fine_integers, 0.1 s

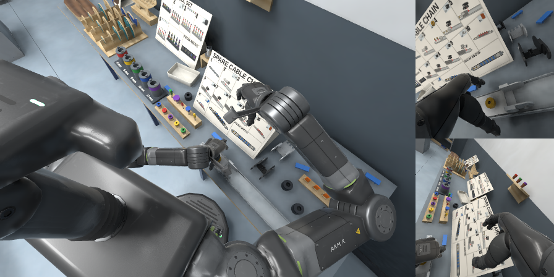R 408 -78 331, 14 11 -98, 76 63 17, 76, tips 15 1 124, 24 92 126, 7 92 125, -10 41 66, -22 39 60. L 330 -28 50, 0 -1 -100, -100 7 0, 96, tips 16 12 123, 23 -105 125, 6 -105 126, -10 -40 66, -22 -39 60. Base. Camera 48 -164 817, 39 25 -88, 49 -87 -3
40773,-7759,33120,12939,27658,2379,7624,1475,78,12421,2410,9218,12571,682,9187,12500,-981,4062,6575,-2153,3946,5957,32951,-2779,4969,21372,-22965,58,9600,1550,1174,12319,2318,-10506,12454,632,-10512,12555,-990,-4030,6600,-2164,-3927,5972,0,0,0

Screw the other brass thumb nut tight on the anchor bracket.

40769,-7748,33125,12938,27657,2363,7657,1459,89,12422,2408,9233,12569,680,9196,12502,-982,4062,6577,-2133,3947,5968,32900,-2792,4680,21374,-22965,54,9600,1550,769,12420,2366,-10025,12564,631,-9936,12559,-991,-4022,6561,-2144,-3936,5975,5,2,0
